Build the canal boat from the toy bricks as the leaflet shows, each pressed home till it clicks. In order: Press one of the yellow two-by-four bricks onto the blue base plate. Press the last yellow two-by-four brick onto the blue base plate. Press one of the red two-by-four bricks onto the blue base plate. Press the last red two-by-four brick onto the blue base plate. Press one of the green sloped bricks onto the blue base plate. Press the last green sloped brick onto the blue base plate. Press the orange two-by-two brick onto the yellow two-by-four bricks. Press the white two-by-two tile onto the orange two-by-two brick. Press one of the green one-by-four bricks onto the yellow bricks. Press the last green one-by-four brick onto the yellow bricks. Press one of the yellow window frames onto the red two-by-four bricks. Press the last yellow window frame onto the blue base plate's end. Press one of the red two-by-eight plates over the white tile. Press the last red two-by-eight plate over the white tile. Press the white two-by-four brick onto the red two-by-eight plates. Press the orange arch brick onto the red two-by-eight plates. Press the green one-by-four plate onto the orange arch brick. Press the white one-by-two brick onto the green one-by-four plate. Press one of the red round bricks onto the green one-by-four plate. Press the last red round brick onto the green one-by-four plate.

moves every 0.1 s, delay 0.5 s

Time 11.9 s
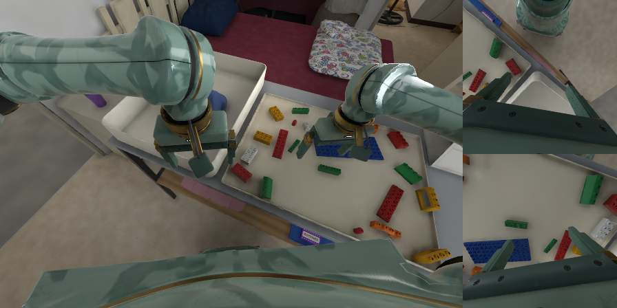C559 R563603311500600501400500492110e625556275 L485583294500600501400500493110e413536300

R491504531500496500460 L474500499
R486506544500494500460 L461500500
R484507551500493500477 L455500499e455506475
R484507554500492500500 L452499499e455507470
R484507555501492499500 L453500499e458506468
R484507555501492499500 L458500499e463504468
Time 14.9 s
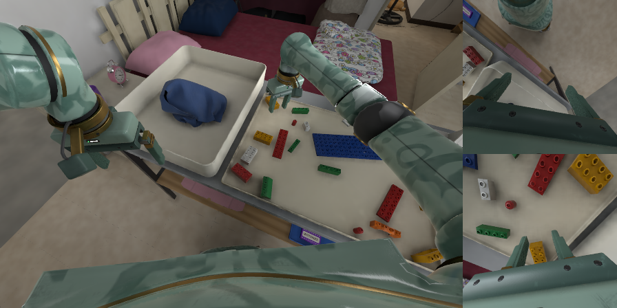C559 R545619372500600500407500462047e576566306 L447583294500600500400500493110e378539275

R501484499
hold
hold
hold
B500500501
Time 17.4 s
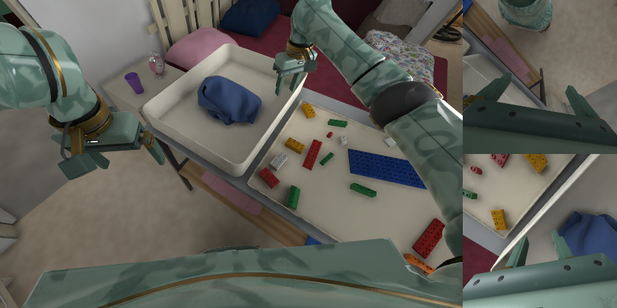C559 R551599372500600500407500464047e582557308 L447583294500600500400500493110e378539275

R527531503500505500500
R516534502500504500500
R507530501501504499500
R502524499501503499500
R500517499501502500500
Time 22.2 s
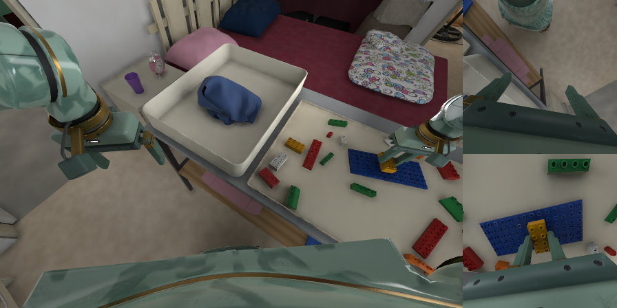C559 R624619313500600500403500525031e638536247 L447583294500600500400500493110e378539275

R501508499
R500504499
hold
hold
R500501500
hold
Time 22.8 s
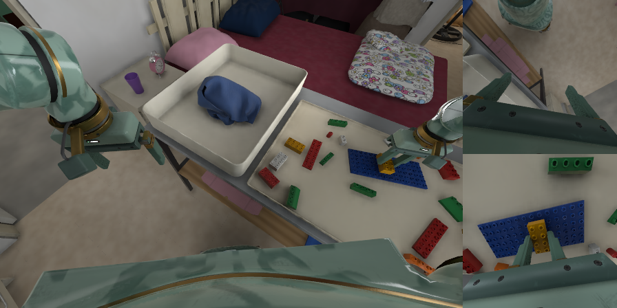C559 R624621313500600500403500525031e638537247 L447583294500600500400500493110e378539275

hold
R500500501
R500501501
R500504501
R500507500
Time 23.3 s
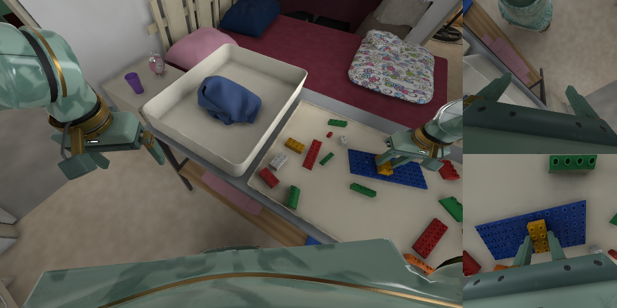C559 R624622313500600501403500526031e638537248 L447583294500600500400500493110e378539275

R500510500
R500513500
hold
hold
R500505500
R500501500
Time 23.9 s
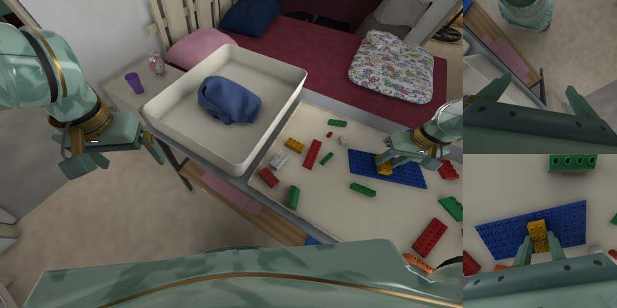C559 R625622313500600501403500526031e638538248 L447583294500600500400500493110e378539275

R500500500
hold
hold
R500500500500500500510
hold
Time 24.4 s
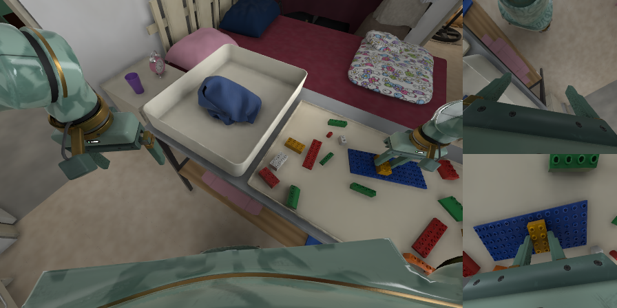C559 R625623313501600501403500526031e638538248 L447583294500600500400500493110e378540275

hold
hold
hold
hold
R500485500
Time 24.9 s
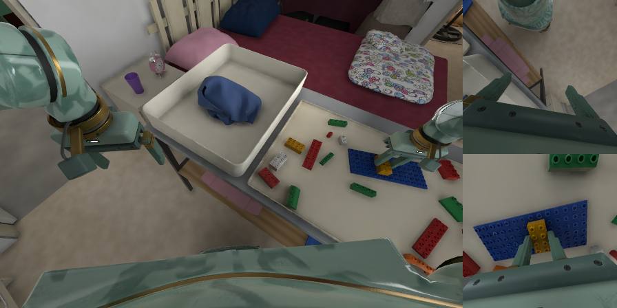C559 R624623313501600501403500526041e638537248 L447583294500600500400500493110e378539275

R496473501500501500500
R480473506500504500500
R462483510500506500532
R452492514500507500500
R450497515500508500500
R449499515500508501500
R449499515500508501500
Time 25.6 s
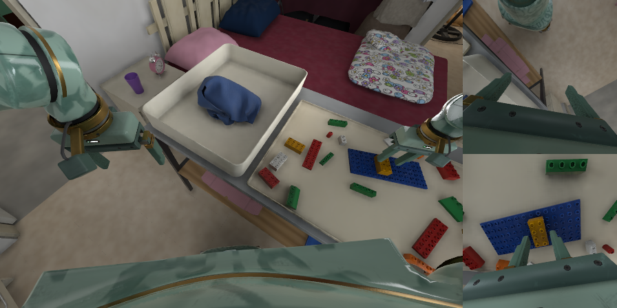C559 R623616313501600501404500527041e638535247 L447583294500600500400500493110e378539275

R449499515500508500500
R449499515500508500500
R449500514500508500500
R450500514500508500500
R451500514500508500500
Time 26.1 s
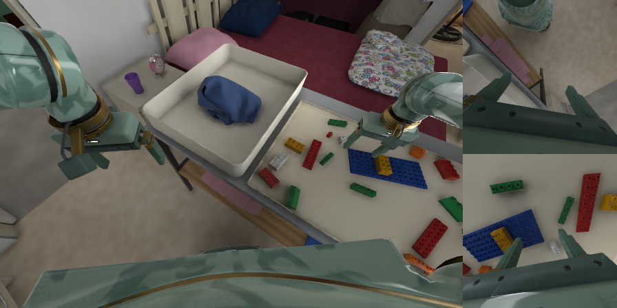C559 R595612321500600501409500541073e633554259 L447583294500600500400500493110e378539275

R454501513500507501500
R461506511500506501500
R471511508500505500500
R485515504500504500500
R495515500
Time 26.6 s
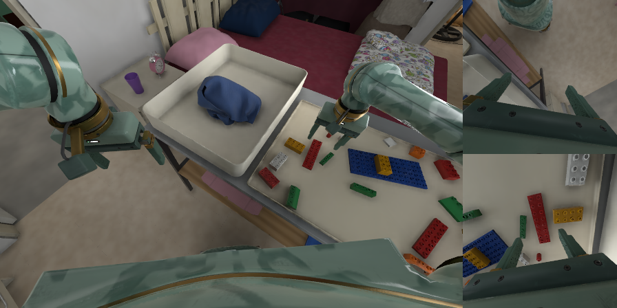C559 R572612329501600500415500553073e622564274 L447583294500600500400500493110e378539275

R500509499
hold
hold
hold
hold
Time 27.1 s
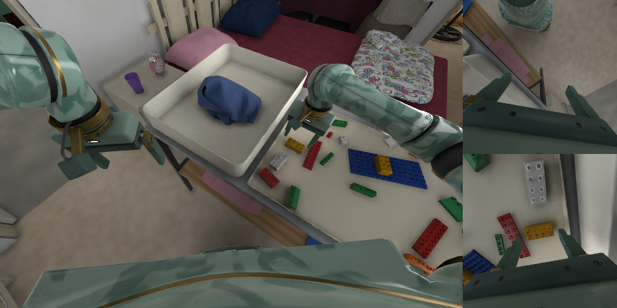C559 R557617333500600499420501561073e610569286 L447583294500600500400500493110e378539275

R501508499
R501514498
R501513498
R500507499
hold
hold
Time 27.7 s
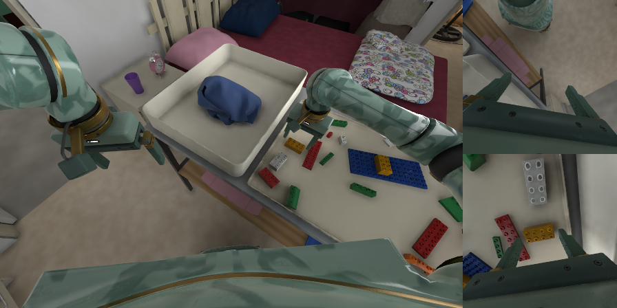C559 R556619333500600500420500560073e610571285 L447583294500600500400500493110e378539275

R500499500500501500481
hold
hold
hold
hold
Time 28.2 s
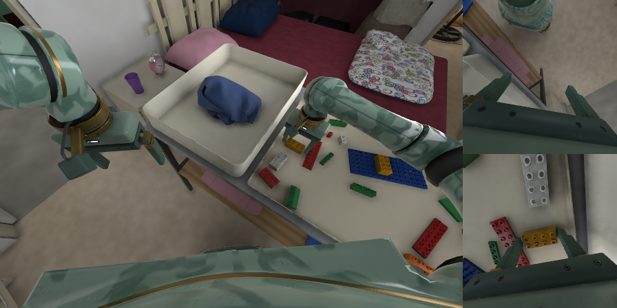C559 R557624333500600500420500561073e610573284 L447583294500600500400500493110e378539275

hold
R503485499500492500500
R508471497500484500500
R523469493500475500500
R538477488500468500500e527486478
R549487486500464501500e530489468
R552495485499464500500
R553499485499464500500
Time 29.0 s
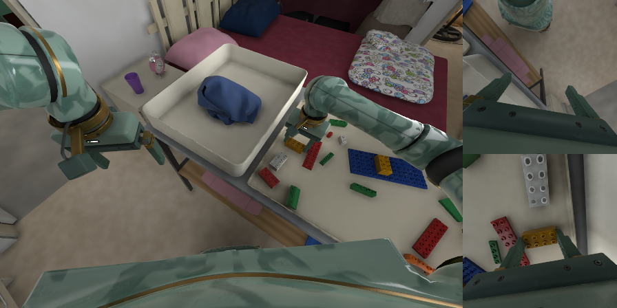C559 R557622333500600500418500558063e610572284 L447583294500600500400500493110e378539275

R553500484500464500500
R553499484500464500500
R553499484500463500500
R553499485500463500500
R553500485500464500500
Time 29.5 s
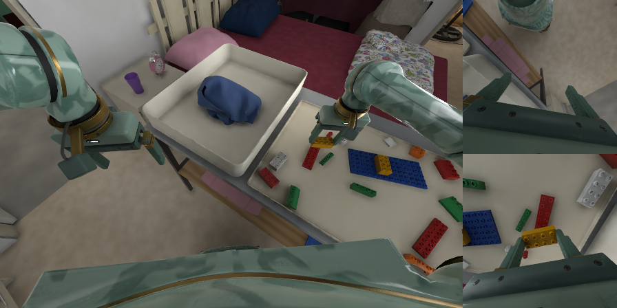C559 R576612327500600500400499505063e624564272 L447583294500600500400500493110e378539275

R552499485500464499500
R551499485500465499500
R545501487500469500500
R538503489500473500500
R525507492500480500500
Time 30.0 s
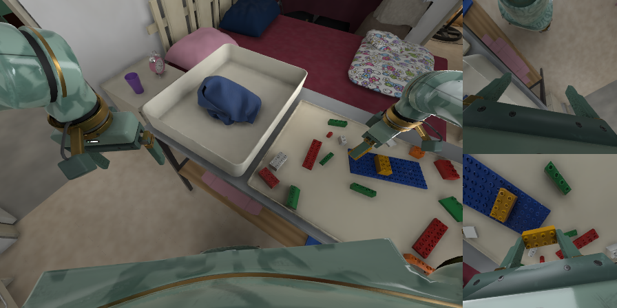C559 R604612319499600500418499443063e635549254 L447583294500600500400500493110e378539275

R513510495500487500500
R505508498500493500500
hold
hold
hold
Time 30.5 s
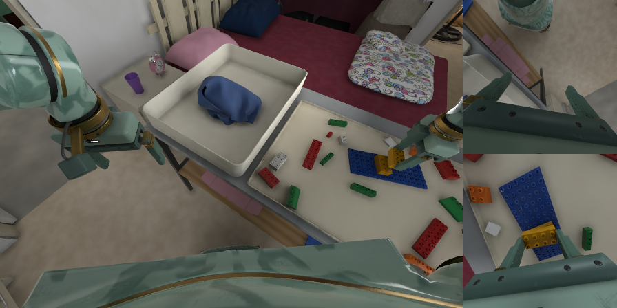C559 R629613312500600500463500407063e638529246 L447583294500600500400500493110e378539275

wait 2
R500501500501500500500
R500504499502500500500
R500511499
R500516499
R499513500
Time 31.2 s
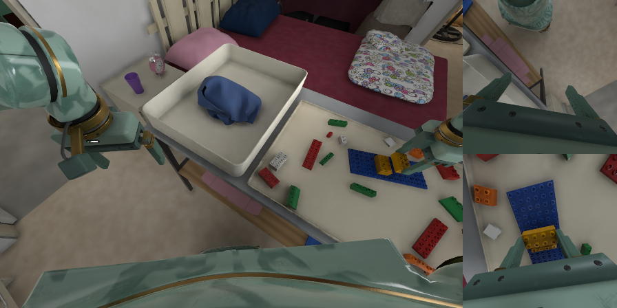C559 R632616311500600500474500403063e638529246 L447583294500600500400500493110e378539275

R499507500
hold
hold
hold
hold
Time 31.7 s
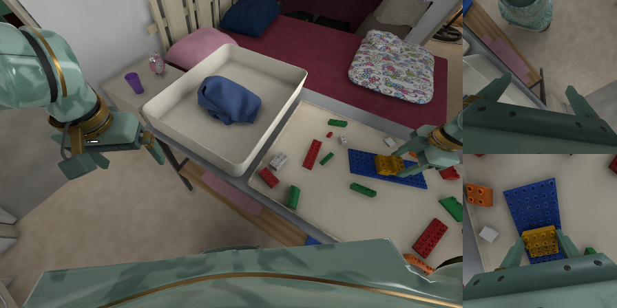C559 R632621311500600501474501403063e638532246 L447583294500600500400500493110e378539275

hold
R500503500
R500506500
R500509500
R500512500
R500512500
hold
R500504500
R500500500
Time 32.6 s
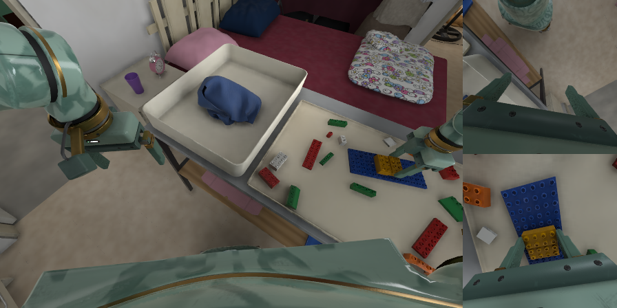C559 R632622311500600501474501403063e638533247 L447583294500600500400500493110e378540275

R500499500
hold
hold
R500499500500500500510
hold
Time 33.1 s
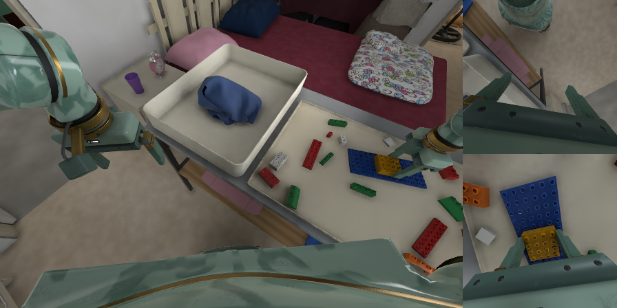C559 R632623311500600501474501403063e638533247 L447583294500600500400500493110e378540275

hold
hold
hold
hold
R500486499500501500500
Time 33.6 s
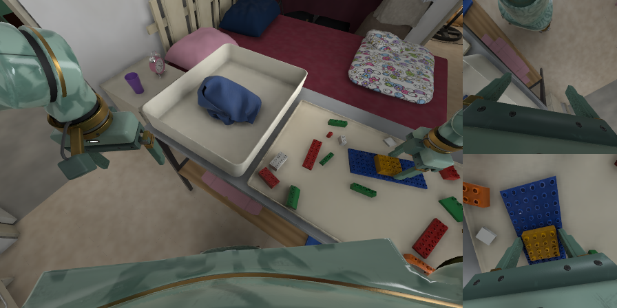C559 R632622311500600501474501403073e638533247 L447583294500600500400500493110e378539275

R501474499500505500500
R507475500500517500500
R513486499500529500507
R518493499500535500500
R520496499500536500500
R520497499500536500500
R519498499500536500500
R519499499500535500500
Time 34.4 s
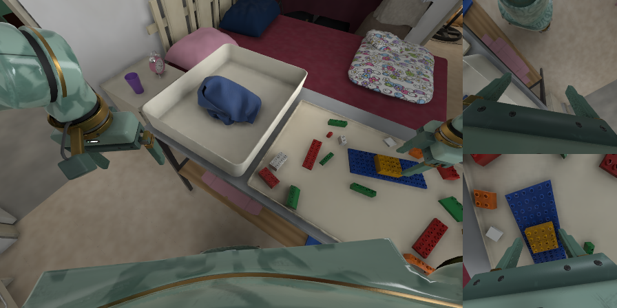C559 R633615311500600501464501407073e638527246 L447583294500600500400500493110e378539275

R520499498500535500500
R520499498500536500500
R520499499500536499500
R520500499500535499500
R520500498500535500500
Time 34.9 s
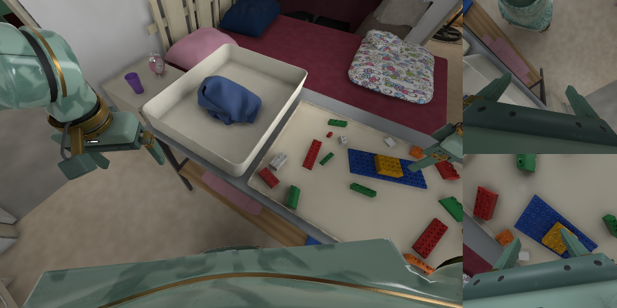C559 R643613310500600501415501447080e637525246 L447583294500600500400500493110e378539275

R519499499500535500500
R520499499500536500500
R520499499500536500500
R519499499500535499500
R519499499500535499500
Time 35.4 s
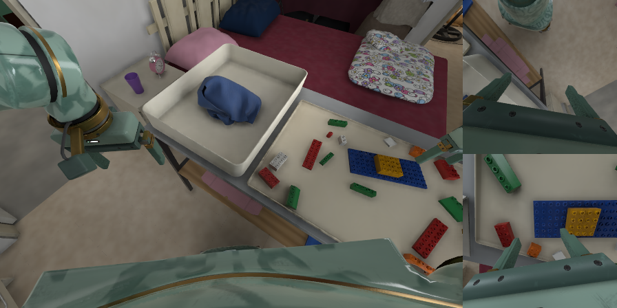C559 R655613310501600500401501516080e637526247 L447583294500600500400500493110e378539275

R519500499500536500500
R519502499501536500500
R519503499500536499500
R517506499500535499500
R513511500500534500500
